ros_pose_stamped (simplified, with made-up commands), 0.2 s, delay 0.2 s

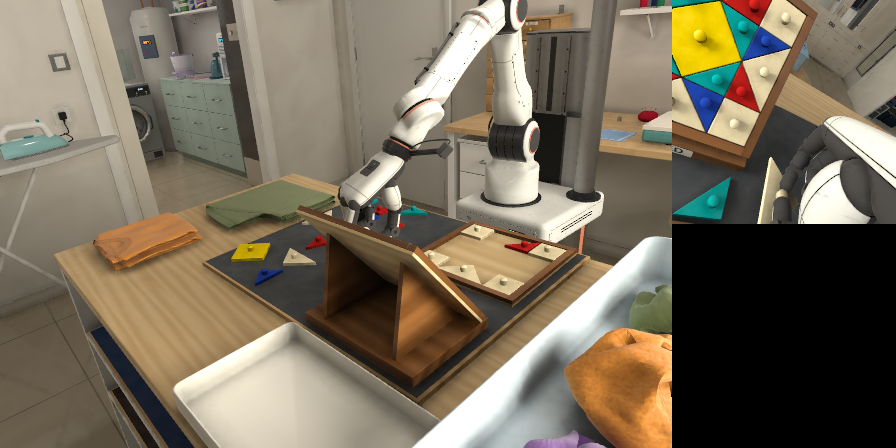R 670 79 55, 0 0 -100, 97 -24 0, 1, tips 24 50 154, 26 80 157, 9 63 94, -14 59 84, -30 57 76. Base. Camera 1251 775 510, -53 -75 -40, -79 61 -10
pose: {position: {x: 0.6705, y: 0.0792, z: 0.0552}, orientation: {x: -0.788, y: -0.615, z: -0.001, w: 0.000}}
gripper: {position: 0.0006}
thumb: {thumb_x: 0.0243, thumb_y: 0.0496, thumb_z: 0.1543}
index: {index_x: 0.0258, index_y: 0.0802, index_z: 0.1568}
middle: {middle_x: 0.0092, middle_y: 0.0628, middle_z: 0.0942}
ring: {ring_x: -0.0139, ring_y: 0.0593, ring_z: 0.0839}
little: {little_x: -0.0304, little_y: 0.0575, little_z: 0.0759}
base: {forward: 0.0000, left: 0.0000, turn_left: 0.000}

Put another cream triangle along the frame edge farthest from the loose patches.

pose: {position: {x: 0.6012, y: 0.1467, z: 0.0564}, orientation: {x: -0.776, y: -0.631, z: 0.000, w: 0.002}}
gripper: {position: 0.0002}
thumb: {thumb_x: 0.0247, thumb_y: 0.0518, thumb_z: 0.1529}
index: {index_x: 0.0260, index_y: 0.0773, index_z: 0.1556}
middle: {middle_x: 0.0092, middle_y: 0.0628, middle_z: 0.0938}
ring: {ring_x: -0.0139, ring_y: 0.0597, ring_z: 0.0836}
little: {little_x: -0.0300, little_y: 0.0575, little_z: 0.0758}
base: {forward: 0.0000, left: -0.0001, turn_left: 0.000}
